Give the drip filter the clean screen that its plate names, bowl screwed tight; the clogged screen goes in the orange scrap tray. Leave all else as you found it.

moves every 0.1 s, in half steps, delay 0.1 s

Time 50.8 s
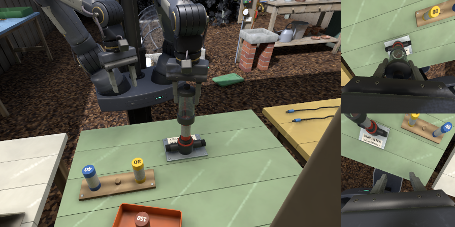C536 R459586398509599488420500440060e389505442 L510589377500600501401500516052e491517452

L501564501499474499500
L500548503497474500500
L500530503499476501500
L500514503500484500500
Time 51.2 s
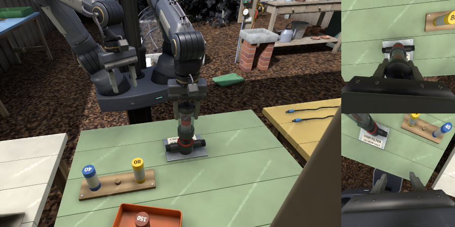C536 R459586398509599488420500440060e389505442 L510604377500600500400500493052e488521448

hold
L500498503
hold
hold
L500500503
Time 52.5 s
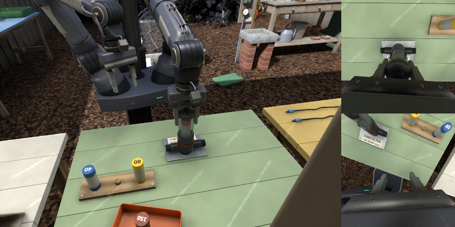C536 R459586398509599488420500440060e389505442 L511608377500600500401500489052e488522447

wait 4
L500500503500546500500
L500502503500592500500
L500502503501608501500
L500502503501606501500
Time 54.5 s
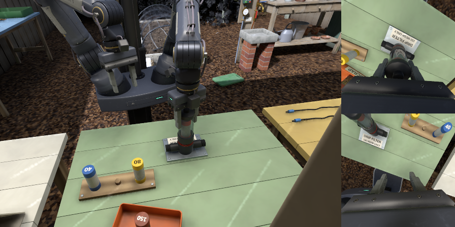C536 R459586398509599488420500440060e389505442 L511608376500600499590500544052e514519449

L500502506501608499500
L501502507501608499500
L501502507501610499500
L501502507501608499500
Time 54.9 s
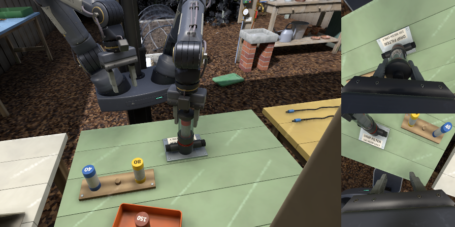C536 R459586398509599488420500440060e389505442 L510608376499600500589500453052e522521449

L501502507499608499500
L503502506499610499500
L503502506500610500500
L503502506500608500500
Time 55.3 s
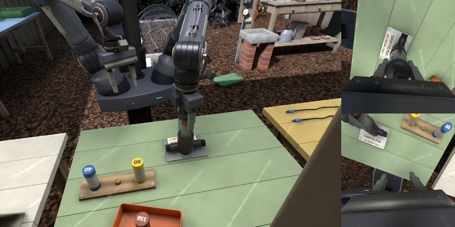C536 R459586398509599488420500440060e389505442 L510608376500600500527500404052e527524449

L501502504500610500500
L501502504500610500500
L503502503500608500500
L503500503500610500500
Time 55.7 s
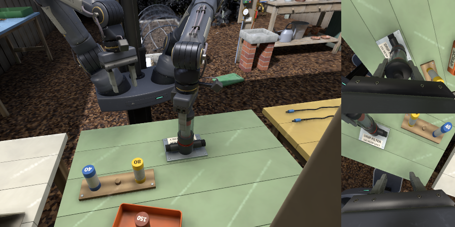C536 R459586398509599488420500440060e389505442 L510608377500600500447500415052e533527448

L503500503500608500500
L503500503500606500500
L501500501500590500500
L500500503500570500500
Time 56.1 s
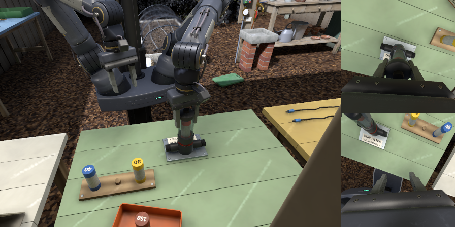C536 R459586398509599488420500440060e389505442 L510608377500600500402500478052e537530448

L500500503500538500500
L500500503500512500500
hold
hold
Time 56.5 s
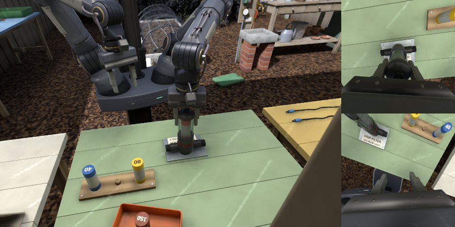C536 R459586398509599488420500440060e389505442 L511608377500600500400500503052e538530448

L500500503500500500511
hold
hold
hold
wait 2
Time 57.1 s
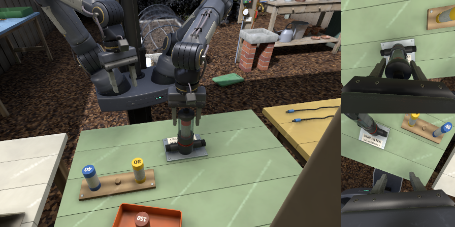C536 R459586398509599488420500440060e389505442 L511609377500600500400500503063e538530447

L499498501500476500500
L499498501500434500500
L500498500500404500500
L501498501500396500500
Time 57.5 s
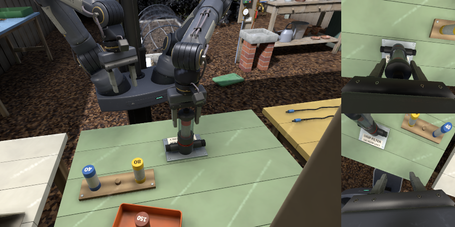C536 R459586398509599488420500440060e389505442 L511608377500600501408500462063e536529448

L500500503500394500500
L500500503500396500500
L500498503499396499500
L499496501499392499500
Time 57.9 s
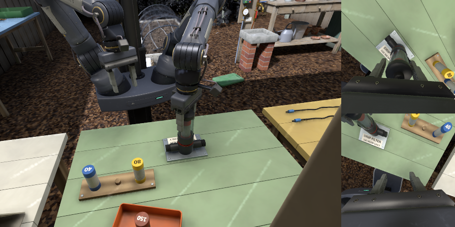C536 R459586398509599488420500440060e389505442 L511609377500600500455500411063e532526448

L499498501500396500500
L500500500500394500500
L501498501500392500500
L500498503500396500500
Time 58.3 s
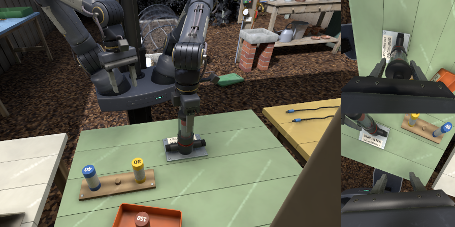C536 R459586398509599488420500440060e389505442 L510609377500600500533500406063e527523449

L500498503500394500500
L500498503500392500500
L500498503500396500500
L499500501500396500500
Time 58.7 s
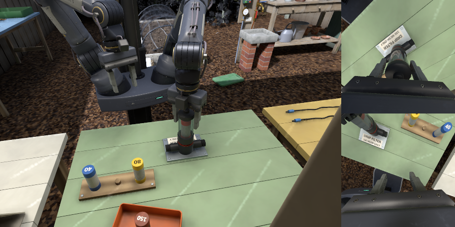C536 R459586398509599488420500440060e389505442 L511608377500600500595500468063e520521449

L499500501500396500500
L501498501499396499500
L501498501500396500500
L500498503500394500500
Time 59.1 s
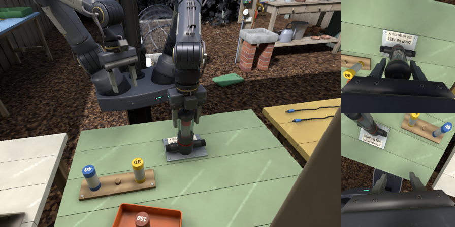C536 R459586398509599488420500440060e389505442 L511608377500600500593500536063e515520449

L500500503500394500500
L500500503500394500500
L500498503500396500500
L499498501500396500500
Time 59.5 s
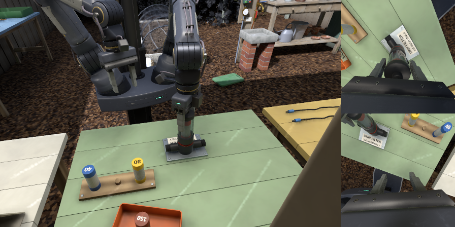C536 R459586398509599488420500440060e389505442 L511609377500600500530500596063e507519449

L499498501500394500500
L501498501500394500500
L501498501500396500500e461506496
L500500503500392500500
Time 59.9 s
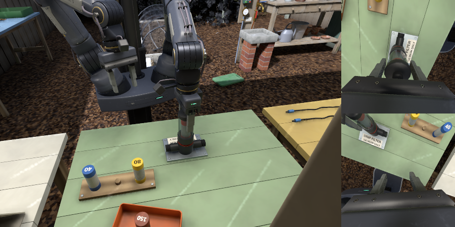C536 R459586398509599488420500440060e389505442 L511608377500600500461500592063e502519448

L500500503499394499500
L500498503500394500500
L500498503500394500500
L501498501500394500500
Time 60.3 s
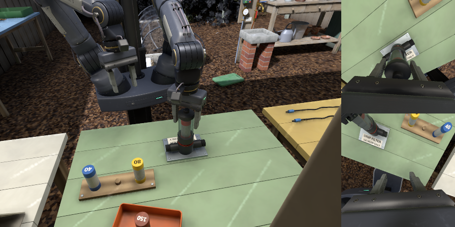C536 R459586398509599488420500440060e389505442 L510608377500600500407499536063e493521447

L500500503500418500500
L500498503500462500500
hold
L501498501
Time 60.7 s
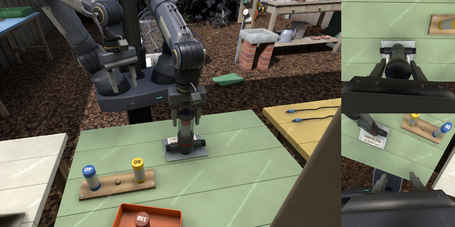C536 R459586398509599488420500440060e389505442 L510608377500600500401500489063e488522447

hold
L500500503500500500460
L500500503500500500460
L500498503500500500460
hold
L501498501499500499460
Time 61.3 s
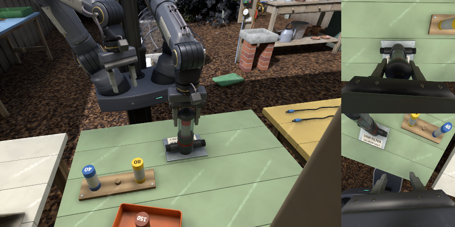C536 R459586398509599488420500440060e389505442 L510609377500600500401500489053e488522447

L501498501499500499490
L501498501500524500490
L501498501500568500490
L501498501500598500500
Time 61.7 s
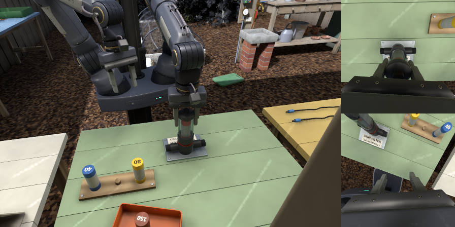C536 R459586398509599488420500440060e389505442 L510609377500600500400500496052e489522447

L500498503500610500500
L499498501500608500500
L499498501500608500500
L499498501500608500500
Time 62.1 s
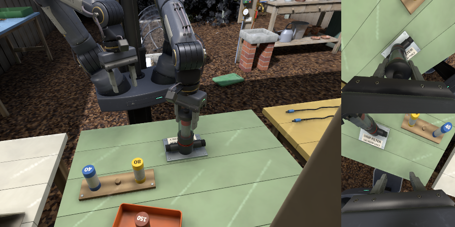C536 R459586398509599488420500440060e389505442 L511609377500600501434500575052e498520448

L497498503499608501500
L497498503499608501500
L497498503500610500500
L498498504500608500500
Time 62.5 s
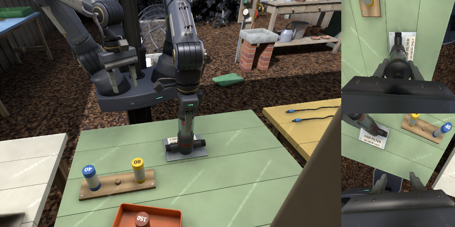C536 R459586398509599488420500440060e389505442 L511609376501600500510500600052e506519448

L497498506500608500500
L497498506501610501500
L497498506501608501500
L498498507501608501500
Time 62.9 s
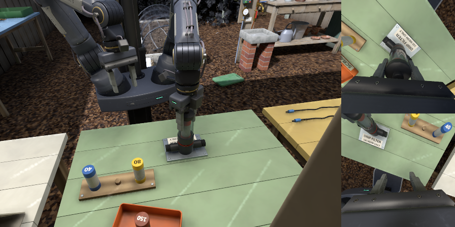C536 R459586398509599488420500440060e389505443 L511609376501600500580500560052e513520449

L498498507501606501500
L498498507500608500500
L498498507500608500500
L500498508500608500500
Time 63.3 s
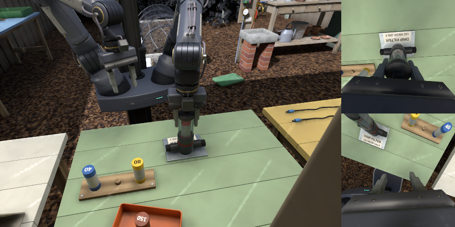C536 R459586398509599488420500440060e389505443 L510609376500600499599500483052e519521449

L501498507500610500500
L501498507501608499500
L501498507501610499500
L503498506500608500500
